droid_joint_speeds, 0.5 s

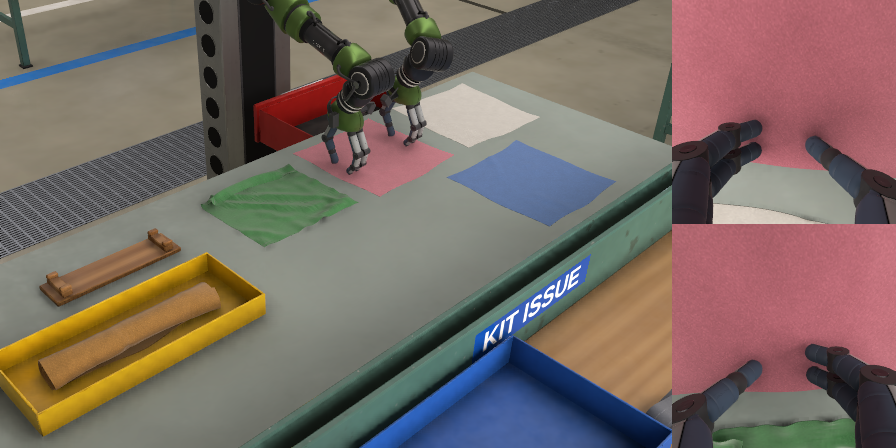R joints -2 20 52 0 -112 0, 491 -206 820, 0 0 -100, 100 4 0, 40, tips 0 -29 145, 12 28 147, -12 28 146. L joints -25 32 33 18 -100 25, 484 -7 819, 0 0 -100, -100 -4 0, 40, tips 0 29 145, 12 -29 147, -12 -28 147. Torso joints 782. Base. Camera 1650 -1385 1724, -59 59 -54, 70 72 2

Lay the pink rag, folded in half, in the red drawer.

[0.00, 0.03, -0.07, 0.00, 0.05, 0.00, 0.68, 0.000, 0.000, 0.000, 0.000, 0.000, 0.000, 0.000, 0.000, 0.000, 0.00, 0.05, -0.12, 0.00, 0.06, -0.02, 0.68, 0.000, 0.000, 0.000, 0.000, 0.000, 0.000, 0.000, 0.000, 0.000, 0.000, 0.000, 0.000, 0.000]
